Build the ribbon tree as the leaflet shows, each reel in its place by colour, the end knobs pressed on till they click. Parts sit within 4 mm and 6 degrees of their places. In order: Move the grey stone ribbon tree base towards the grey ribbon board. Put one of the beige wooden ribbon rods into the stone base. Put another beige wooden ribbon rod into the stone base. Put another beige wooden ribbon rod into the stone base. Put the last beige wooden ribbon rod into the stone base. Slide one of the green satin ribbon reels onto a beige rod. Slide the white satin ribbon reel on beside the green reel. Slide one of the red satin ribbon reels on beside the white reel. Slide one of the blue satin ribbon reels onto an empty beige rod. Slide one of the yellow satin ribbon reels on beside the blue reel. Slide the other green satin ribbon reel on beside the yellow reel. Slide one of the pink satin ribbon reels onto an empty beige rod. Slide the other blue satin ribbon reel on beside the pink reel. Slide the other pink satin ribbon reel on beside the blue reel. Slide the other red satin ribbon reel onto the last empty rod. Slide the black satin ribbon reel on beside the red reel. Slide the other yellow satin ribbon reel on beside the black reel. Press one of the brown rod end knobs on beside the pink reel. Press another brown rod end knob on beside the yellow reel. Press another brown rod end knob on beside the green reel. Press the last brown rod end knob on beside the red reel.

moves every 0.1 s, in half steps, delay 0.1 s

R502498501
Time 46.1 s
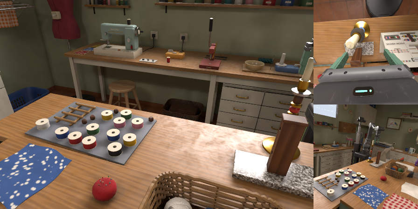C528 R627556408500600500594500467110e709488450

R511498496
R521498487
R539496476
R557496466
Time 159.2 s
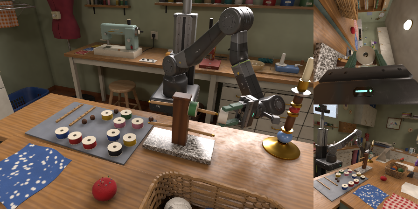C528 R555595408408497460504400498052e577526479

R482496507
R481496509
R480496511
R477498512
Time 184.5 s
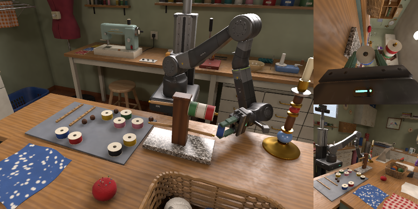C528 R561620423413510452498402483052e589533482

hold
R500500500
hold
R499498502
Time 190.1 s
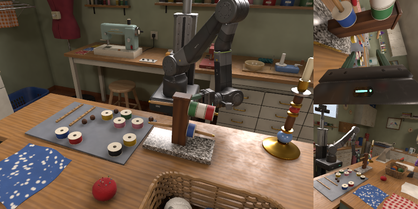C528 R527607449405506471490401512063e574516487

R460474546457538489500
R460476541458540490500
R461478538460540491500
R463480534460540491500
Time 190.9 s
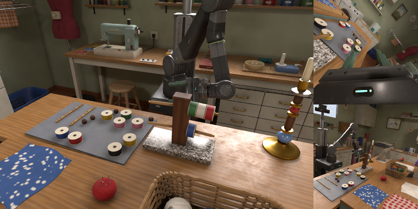C528 R512597464404517522503428569063e559507490

R470484519463542495500
R470484517465544495500
R471484516465544495500
R472486514465544495500
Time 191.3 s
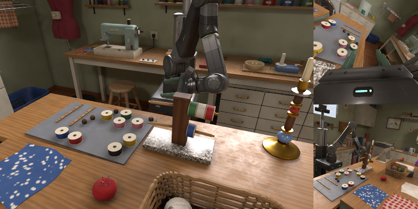C528 R505594468416530545526449582063e549502493

R473486512467544496500
R473486508468546499500
R472486505468546499500
R473488501470546500500
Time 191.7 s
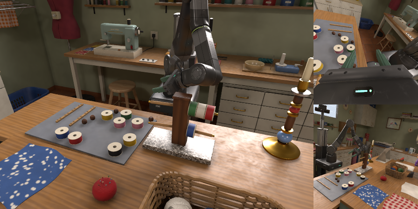C528 R500592470432544559549466580063e539498496

R474488499470546500500
R474488495471548500500
R473488492471548502500
R473490488472548503500
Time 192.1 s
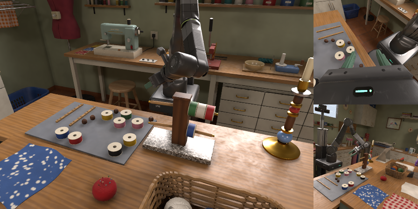C528 R494589469455559568575483564063e530496499

R473490486473550501500
R473492482476550500500
R472492479477550503500
R472496474479552504500
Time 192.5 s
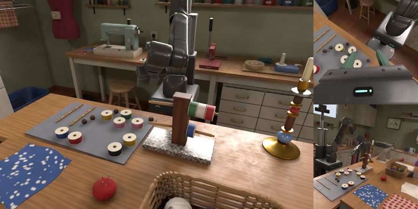C528 R489587466480572567594494534063e522495500

R474498469479552502500
R474500464480552500500
R474504460483554499500
R476510456486554498500
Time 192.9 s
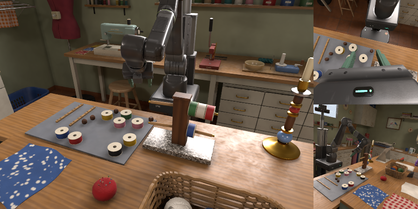C528 R482587458507582557600498491063e515496499

R479514453488554497500
R480520452491556496500
R483524451494556493500
R487530450497554492500
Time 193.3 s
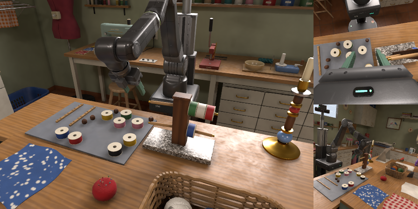C528 R478590449527585545590494457063e506501494

R489536451500554489500
R492540455506554487500
R495544458508554486500
R499548462512552483500
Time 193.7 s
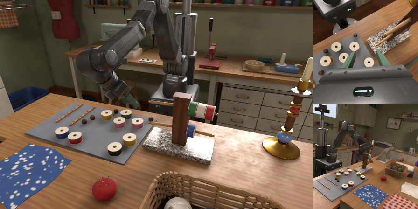C528 R475598438549582530565489424063e496508487

R499552467513550482500
R500562471517546481500
R502568477519540482500
R503566484515526487500
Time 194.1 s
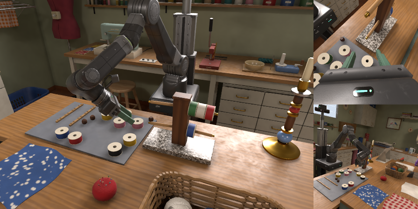C528 R474612429570570516528494404063e487517480

R501554492510512491500
R503536499
R504524502503500497500
R504510502
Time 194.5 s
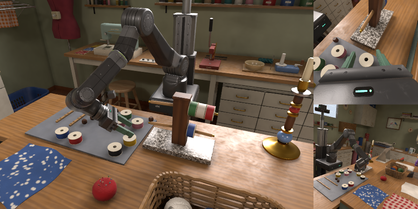C528 R474622428575565514519499402063e481526474

R502504501
hold
hold
R500500500
hold
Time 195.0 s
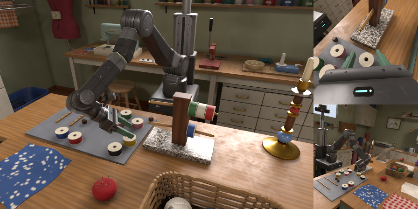C528 R475623428575564515519500402063e480527473

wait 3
R504498502
R505498502
hold
hold
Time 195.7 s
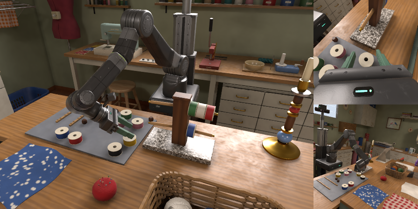C528 R475623427575564515519500402063e481527473

hold
R501512503
R501526503
R499540502
R501546503
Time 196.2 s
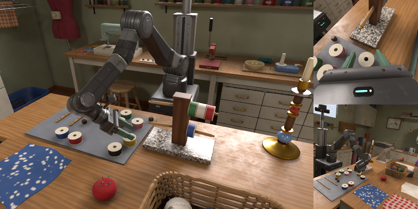C528 R475626428575564515519500402063e480529472

R501538503
R502522501
R502508501
hold
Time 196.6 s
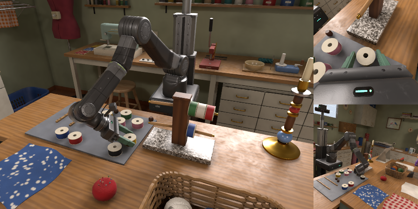C528 R475634428575564515519500402063e478533470

hold
R502498501500500500460
R502500501500500500460
R502500501500500500460
R501500503500500500460
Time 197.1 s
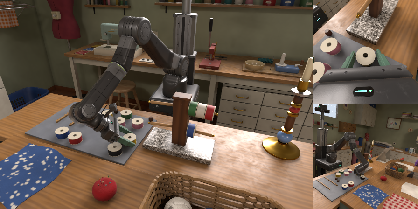C528 R475635428575564515519500402059e478534470

R501500503500500500490
R502500501500500500490
R502500501500500500490
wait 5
R502484501
R501468503
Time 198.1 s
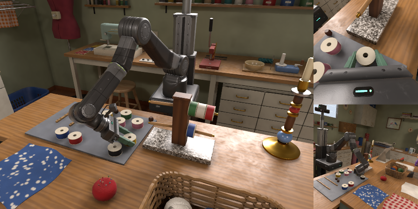C528 R475635428575564515519500402052e478534470

R502450510497500503500
R503436519494496504500
R503424532489482506500
R507418543485466509500
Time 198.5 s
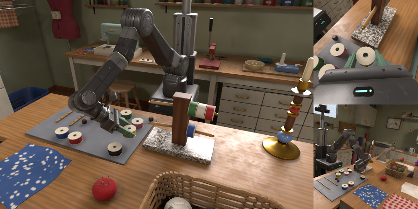C528 R475623430574566515522497402052e481526474

R510424546484454512500
R513432545484448512500
R515440544487446510500
R515442544490444509500
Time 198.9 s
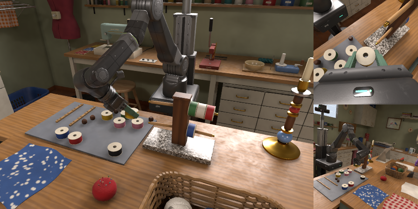C528 R477608440560574529554489416052e490514482

R520446544490442507500
R522448545493442506500
R524452544496442505500
R528454541497442503500
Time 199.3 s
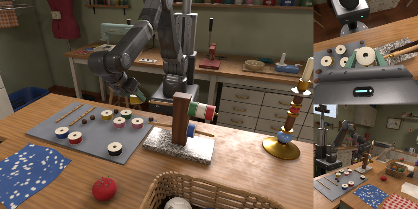C528 R481596449541579545584488447052e501505489

R532458541499444502500
R535462540502444501500
R537468536504442500500
R538474532507442499500
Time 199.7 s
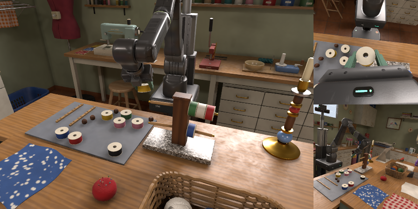C528 R487589456521580556597488481052e512498496

R538478528510444498500
R540482524512444499500
R541488521513444499500
R540492518514446498500
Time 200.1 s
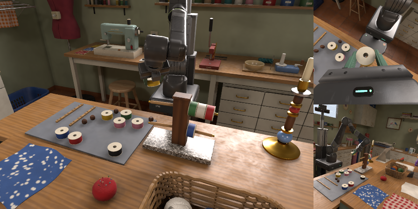C528 R496584463491575565595487528052e522495501

R540494513516448498500
R539498511518446499500
R539502506521446498500
R539504502521448498500
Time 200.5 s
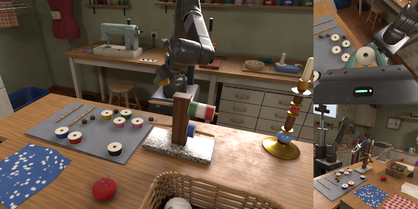C528 R505583465465567566576480561052e530494503

R538506499522448499500
R538508497523448502500
R537510495525450502500
R536512492527452503500
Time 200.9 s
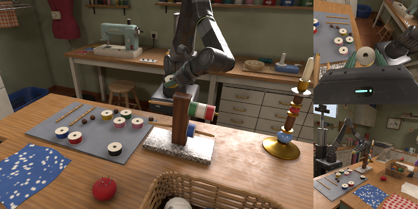C528 R513585464440556558548467581052e539495502

R536514488529452504500
R537516486529452504500
R538516484531452505500
R537518481532452508500
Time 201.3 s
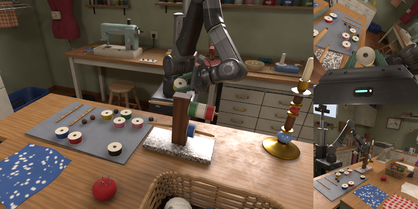C528 R520588461422544545522452585052e550499499

R538520480532454508500
R537522477534456508500
R537522475534456508500
R539524471535456509500
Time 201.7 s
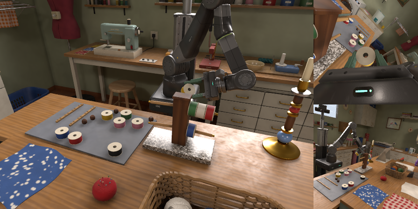C528 R529592456408530525498433574052e561504496

R540526470537458510500
R541528468536458512500
R541530466537458514500
R540532463537460514500
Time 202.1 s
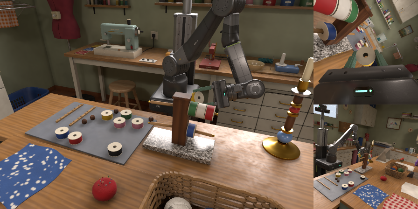C528 R539599449402518497483413546052e572510493

R541534461539462515500
R542536460539462515500
R544536456539462515500
R543538453541464516500
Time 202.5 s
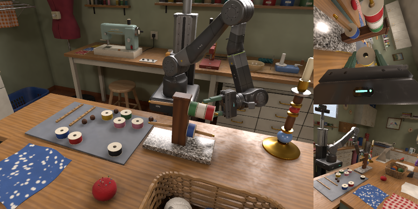C528 R549606440404510474486402513052e581519490

R545544448539466515500
R548548447531470514500
R542544451520480509500
R529536458510488502500
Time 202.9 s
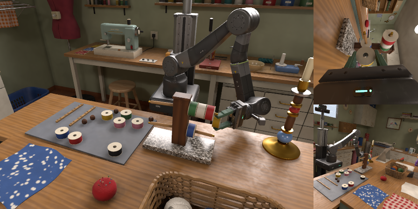C528 R557615430410509456496401487052e587527486

R517524471
R507514484
R503506493
R500502496
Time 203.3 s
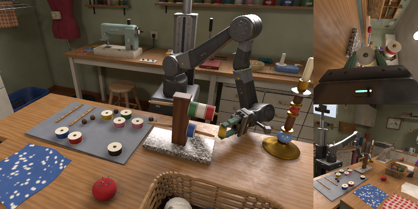C528 R562621423413510452498402482052e589533482

hold
hold
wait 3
R497498503
hold
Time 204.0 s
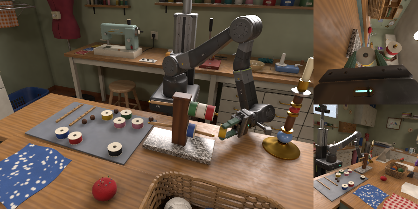C528 R562621422413510452498402482052e589534482

R497498501
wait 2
R494496489
R487494475
R479490458500502500500
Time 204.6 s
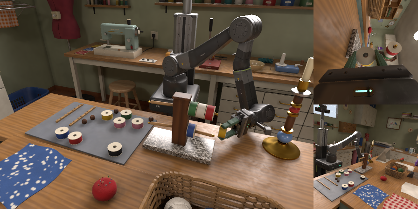C528 R562621422413510452498402482052e589534481

R477486448
R475486447
R474488456
R476492476
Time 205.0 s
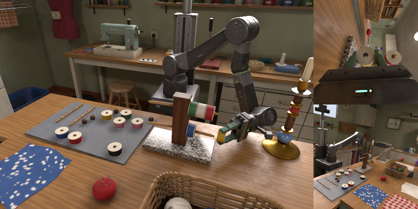C528 R557619411412510453498402482052e583534476

R478494495
R481496504
R481498509
R481498509
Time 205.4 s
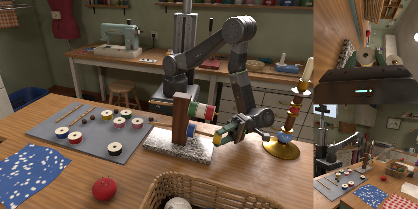C528 R553618408412510453498402482052e580533473

R480496511
R469496515
R461496518
R453496521
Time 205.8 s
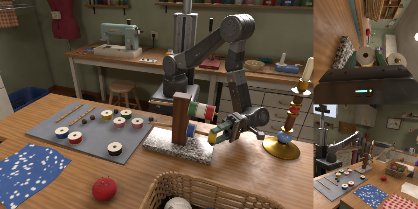C528 R549618409412510453498402482052e577531473

R453496521500498500500
R461496518
R475498511
R489498506
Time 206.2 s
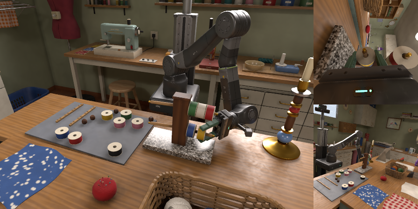C528 R539617413413510452498402482052e572528473

R494498504500500500510
hold
hold
hold
